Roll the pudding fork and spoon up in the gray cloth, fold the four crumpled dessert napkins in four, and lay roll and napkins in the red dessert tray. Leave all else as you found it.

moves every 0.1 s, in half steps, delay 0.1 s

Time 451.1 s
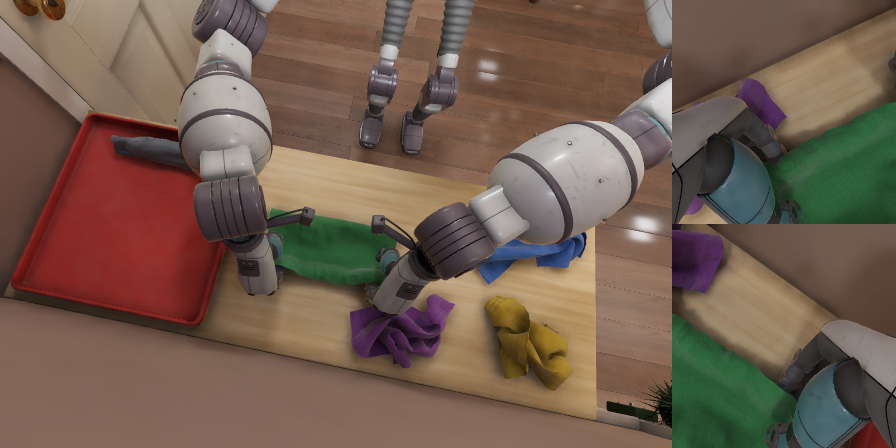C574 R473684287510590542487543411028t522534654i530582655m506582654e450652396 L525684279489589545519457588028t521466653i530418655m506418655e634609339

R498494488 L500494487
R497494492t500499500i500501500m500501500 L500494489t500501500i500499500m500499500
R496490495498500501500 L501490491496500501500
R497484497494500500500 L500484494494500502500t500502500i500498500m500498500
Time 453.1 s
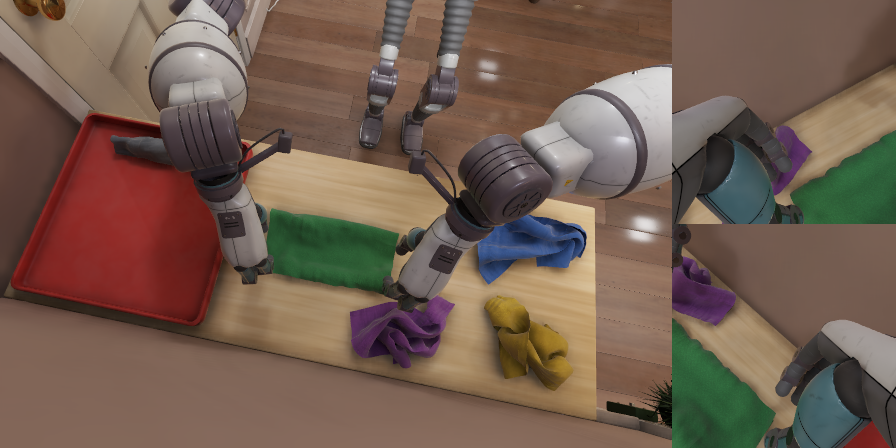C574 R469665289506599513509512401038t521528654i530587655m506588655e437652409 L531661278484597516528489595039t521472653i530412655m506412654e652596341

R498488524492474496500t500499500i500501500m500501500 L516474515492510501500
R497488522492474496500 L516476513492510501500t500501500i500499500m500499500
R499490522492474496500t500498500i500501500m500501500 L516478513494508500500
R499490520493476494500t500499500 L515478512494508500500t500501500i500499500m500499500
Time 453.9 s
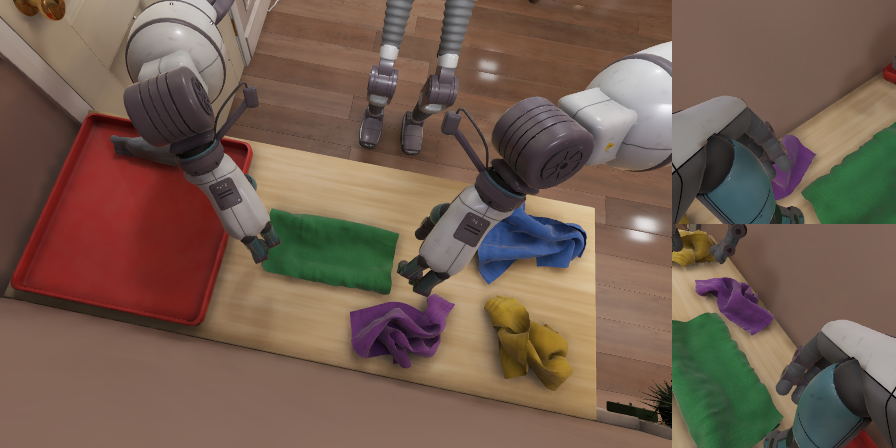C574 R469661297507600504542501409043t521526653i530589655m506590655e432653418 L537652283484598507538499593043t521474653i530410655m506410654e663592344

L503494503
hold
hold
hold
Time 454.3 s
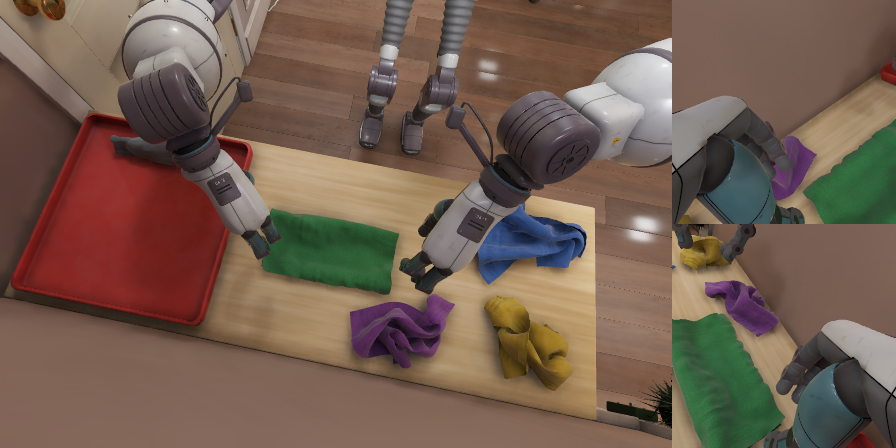C574 R469661298507600504545500411043t521526653i530590655m506590655e431653419 L538651283484599507539500592044t521474653i530410655m506410654e665592345

hold
R502504499500492500500
R504508501500482500500
R506514500498476501500
R508516499498472501500
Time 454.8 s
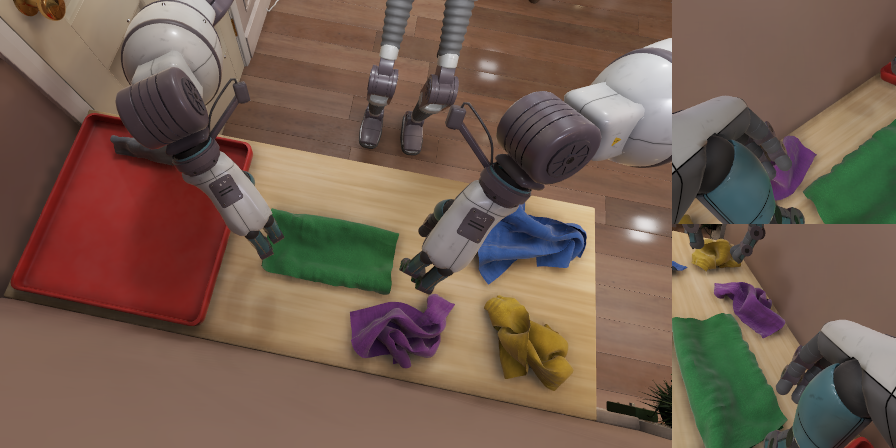C574 R470662298507600504554500416043t521526653i530590655m506590655e432653418 L538651283484599507539500592044t521474653i530410655m506410654e665592345

R510518498496468501500
R510516498496464501500
R510518498496462501500
R510520498498460501500
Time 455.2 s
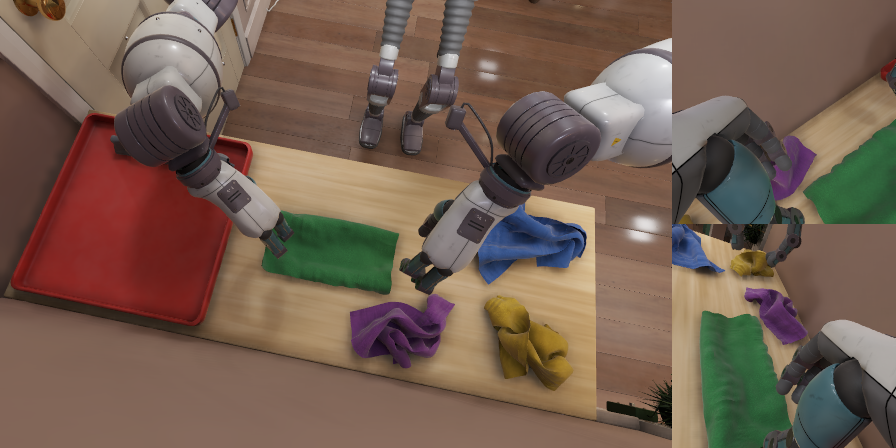C574 R471665298505600503570498429043t521526653i530590655m506590655e433653416 L538651283484599507539500592044t521474653i530410655m506410654e665592345

R510522498499460503500
R510522498499460503500
R512522498496462501500
R510520498496464501500
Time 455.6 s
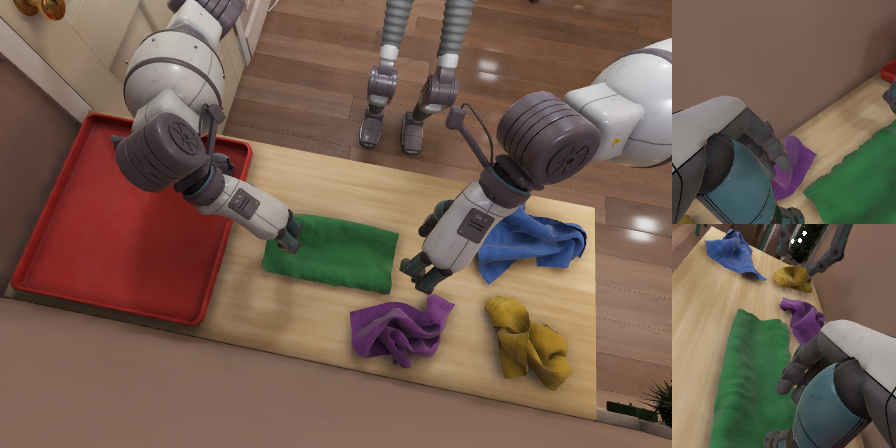C574 R473670298503600502587499451043t521526653i530590655m506590655e436652411 L538651283484599507539500592044t521474653i530410655m506410654e665592345

R509522501499466503500
R510522498499470503500
R510522498498474501500
R506522500498478501500
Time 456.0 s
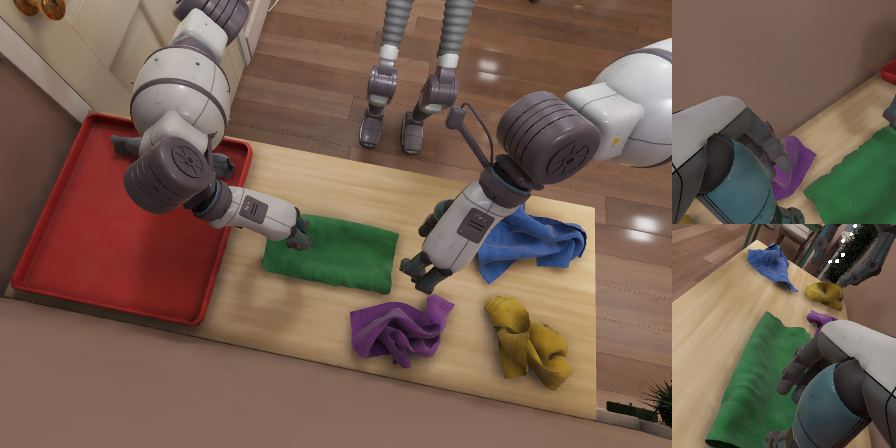C574 R475674297501600501596499472043t521526653i530590655m506590655e440652406 L538651283484599507539500592044t521474653i530410655m506410654e665592345

R506522500499484503500
R504522501501490502500
R504522499
R502524499
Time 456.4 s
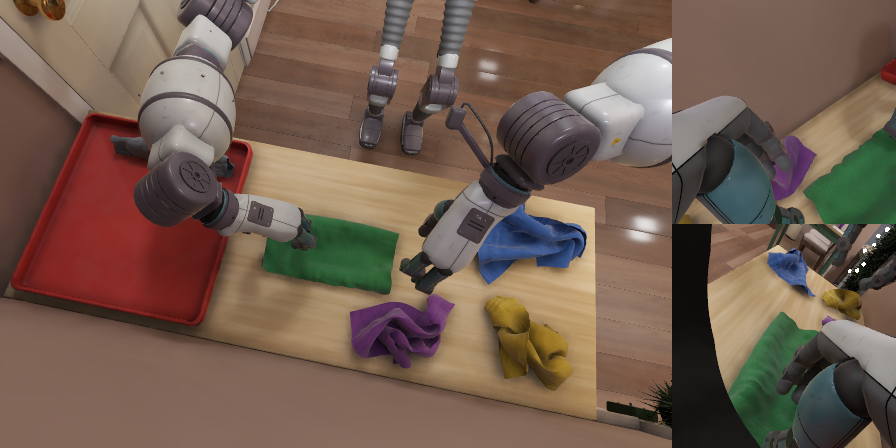C574 R476678297501600500598500483043t521526653i530590655m506590655e442652404 L538651283484599507539500592044t521474653i530410655m506410654e665592345

R502526499
R503526501
R502524499
R502522499
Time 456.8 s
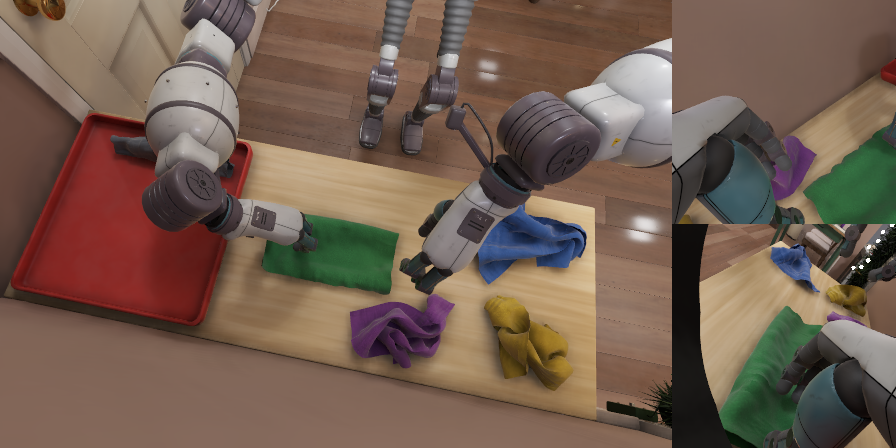C574 R477684297500600501598500483043t521526653i530590655m506590655e443654405 L538651283484599507539500592044t521474653i530410655m506410654e665592345

R502518499e499500504
R502516499
R500508500
hold
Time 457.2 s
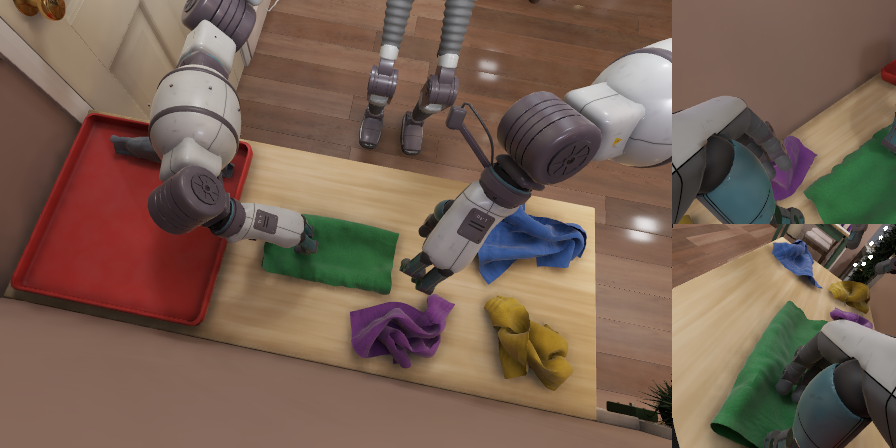C574 R477687297500600500598500482043t521526653i530590655m506590655e443654405 L538650283484599507539500592044t521474653i530410655m506410654e665591345

hold
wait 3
R500504500
R500508500
R500510500
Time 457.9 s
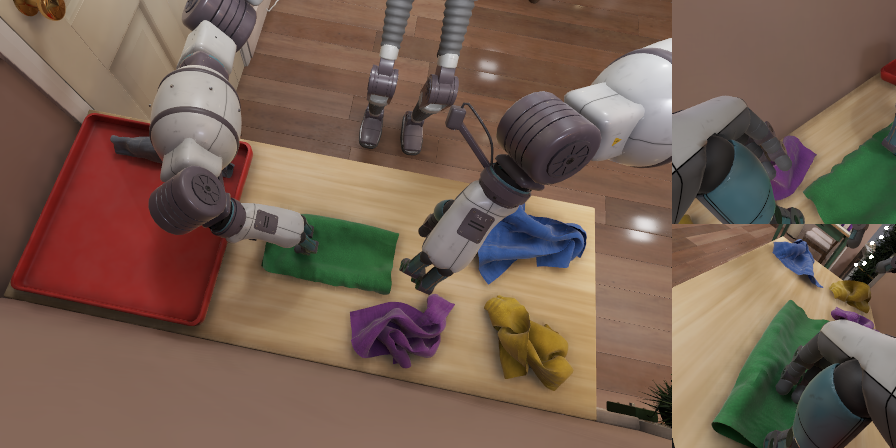C574 R477688297500600500598500482043t521526653i530590655m506590655e443655405 L538651283484599507539500592044t521474653i530410655m506410654e665591345

R500508500
R500508500t501499500
R500510500
hold
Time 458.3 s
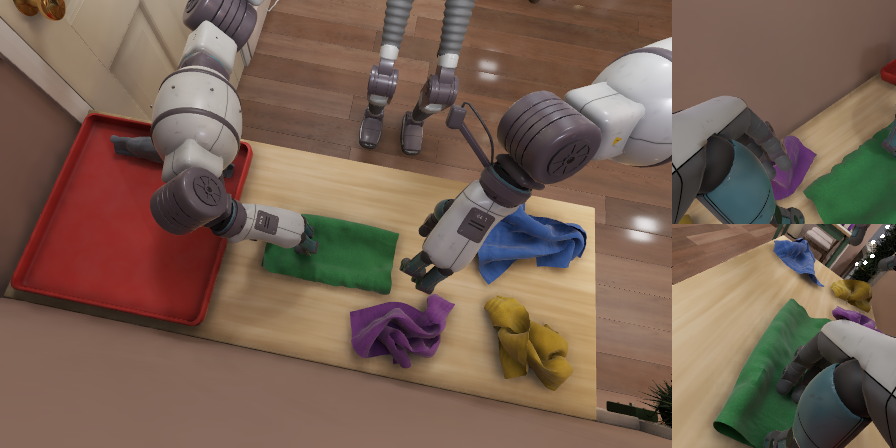C574 R477688297500600500598500482043t521526653i530590655m506590655e443655405 L538650283484599507539500592044t521474653i530410655m506410654e665591345

hold
R500508500t501499500
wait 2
Ri499501500
R500510500t502499500
R500510500501500502500
R500508500
Ri500501500
Rt499500500
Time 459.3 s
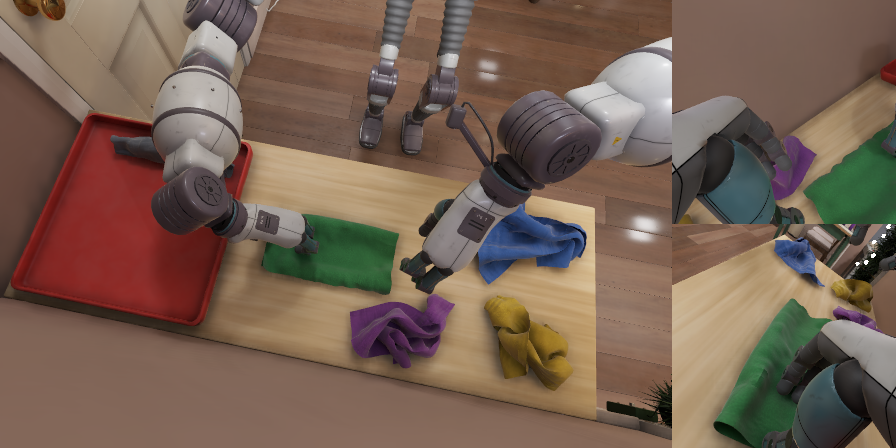C574 R477688297500600500598500483044t522525653i529590654m506590654e443655405 L538651283484599507539500592044t521474653i530410655m506410654e665591345

R500510500t499501500i500502500
Rm500501500
Rt499501500i501502500
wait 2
Rt499503500i500498500m500497500
Rt499505500i500497500m500496500
hold
Rt500505500i500497501m500496501
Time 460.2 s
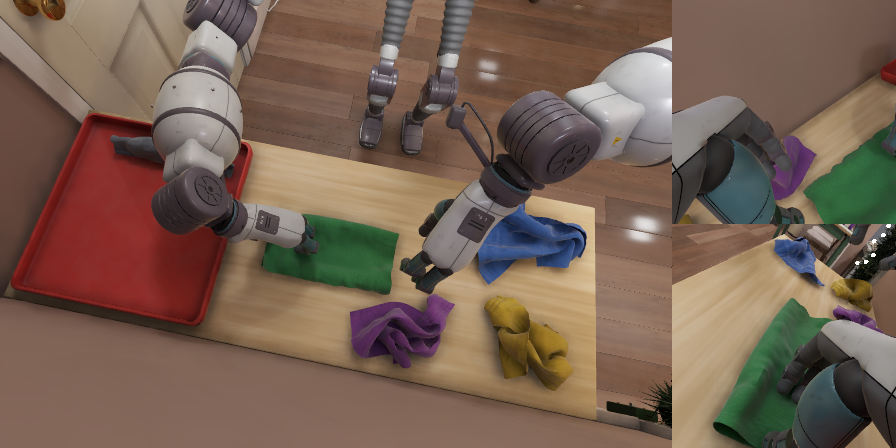C574 R477688297500600500598500482042t522526653i530589654m506588654e443655405 L538650283484599507539500592044t521474653i530410655m506410654e665591345

R499508498t500505500i500497501m500496501
Rt500505500i500496500m500495500
R497510499t500505500i500495500m500494500
Rt500505500i500494500m500494500
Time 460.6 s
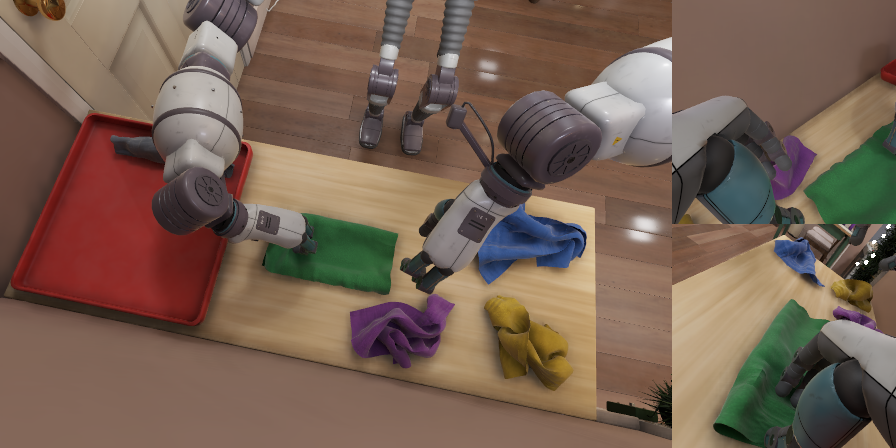C574 R478688297500600500598500483033t522531653i530586655m506584655e443655405 L538650283484599507539500592044t521474653i530410655m506410654e665591345

R498510501t500505500m500495500
Rt500505500i500495500m500494500
Rt500505500i500494500m500494500
Rt500506500i500494500m500494500
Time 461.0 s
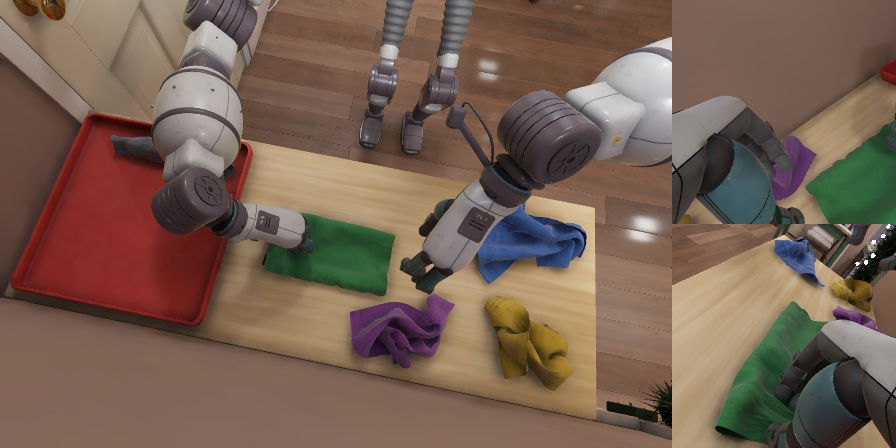C574 R477688297500600500598500483024t522535654i530581655m506577655e443655405 L538650283484599507539500592044t521474653i530410655m506410654e665591345

R500508500t500507500i500494500m500494500
R500510500t500507500i500494500m500494500
Rt500508499i500494500m500494500
R500510500t500509499i500494500m500494500
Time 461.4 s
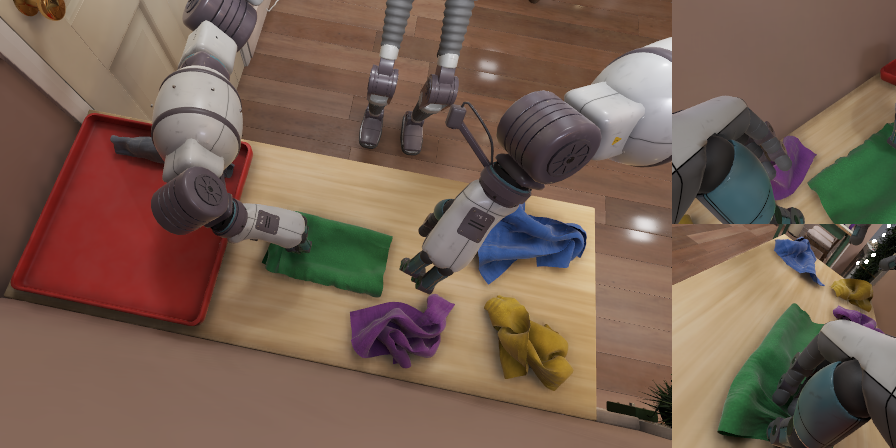C574 R477688297499600500598501483013t522539654i530574655m506570655e443655405 L538650283484599507539500592044t521474653i530410655m506410654e665591345

Rt500509499i500494500m500494500
Rt500507499i500493499m500494499
Rt500507499i500493499m500495499
Rt500503499i500493499m500499499
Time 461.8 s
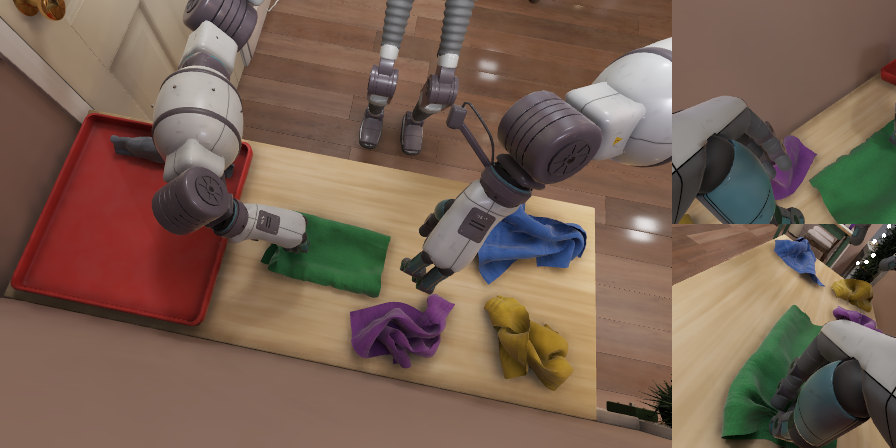C574 R478688297500600500598500483001t521544654i530568655m506565656e443655405 L538650283484599507539500592044t521474653i530410655m506410654e665591345

Rt501509497i500494498m500496498
R497510499t502523492i499486494m501491496
Rt504536486i499480490m501487494
R498508501t505539483i499477489m501486493
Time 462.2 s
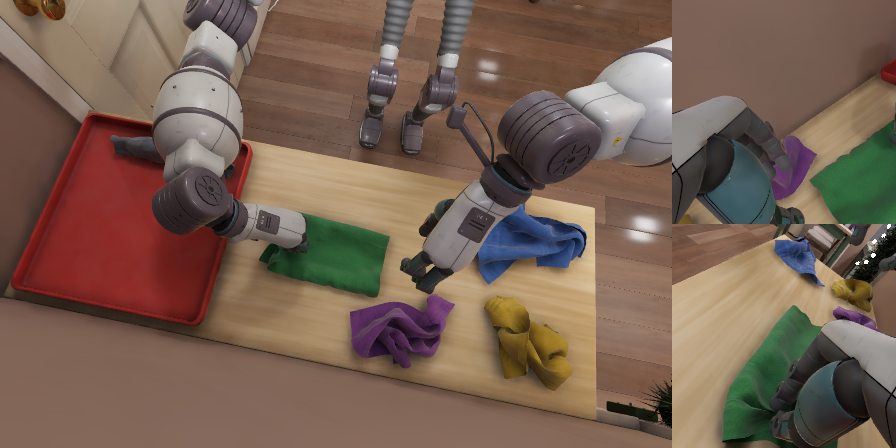C574 R477688297500600500598500483000t521545654i530565655m506564655e443655405 L538650283484599507539500592044t521474653i530410655m506410654e665591345

hold
R498510501
hold
hold
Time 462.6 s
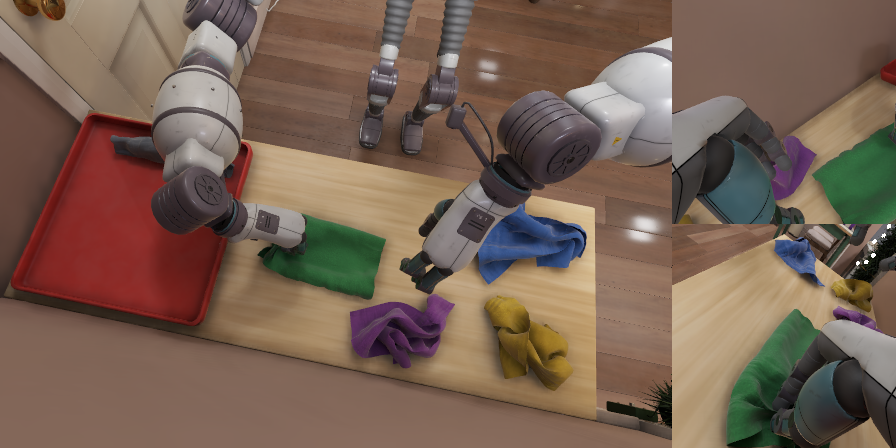C574 R477688297500600500598500483000t521547654i527566655m504561654e443655405 L538650283484599507539500592044t521474653i530410655m506410654e665591345

Ri501475489
hold
hold
Ri498475488
hold
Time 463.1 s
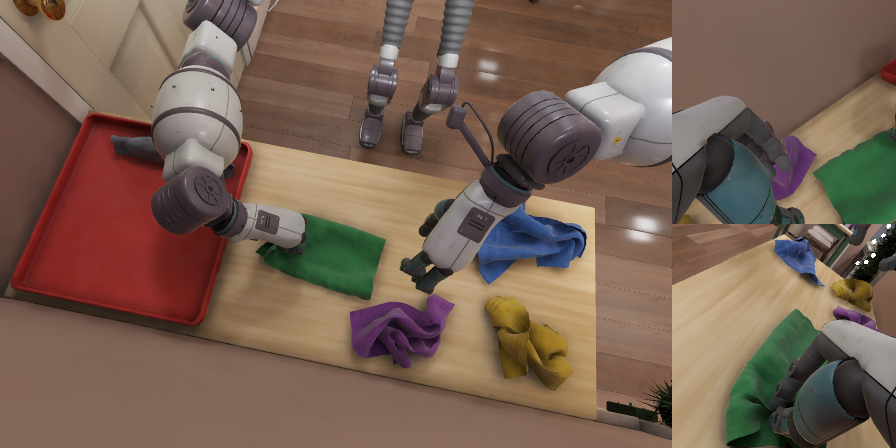C574 R477688297500600500598500483000t523548654i531566655m504557653e443655405 L538650283484599507539500592044t521474653i530410655m506410654e665591345

hold
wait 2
R499498498
R501494497501500502500
R504486499501500504500
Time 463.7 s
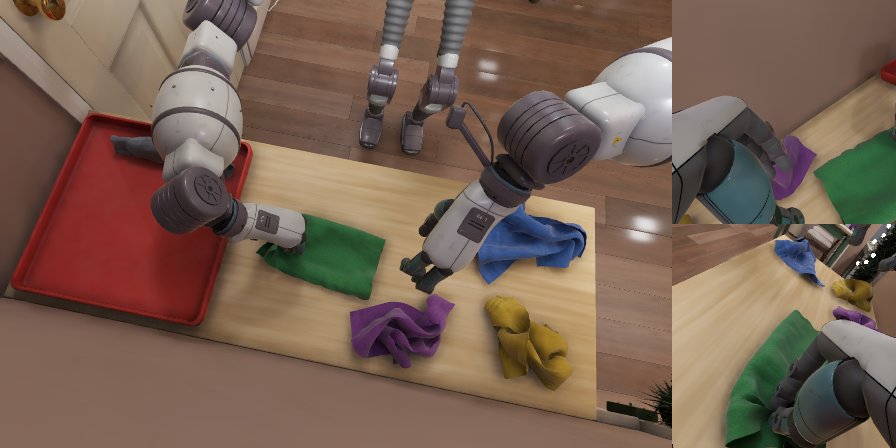C574 R477688297500600500598501483000t523548654i530566655m504557652e443655405 L538651283484599507539500592044t521474653i530410655m506410654e665591345

R504478501499500504500
R504468499499500504500
R504466499501500504500
R504464499502500506500
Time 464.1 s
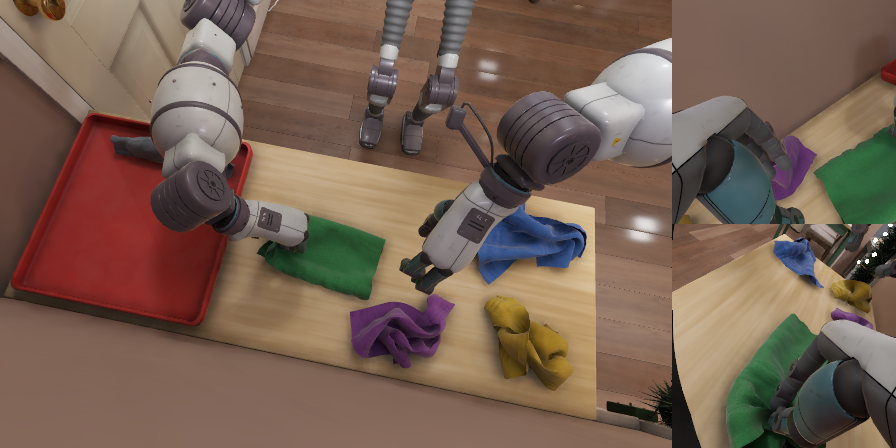C574 R478683297497600501598504483000t523548654i530566655m504557652e443653404 L538650283484599507539500592044t521474653i530410655m506410654e665591345

R504466499
R504468499501500504500
R504470499501500504500
R504476499501500504500
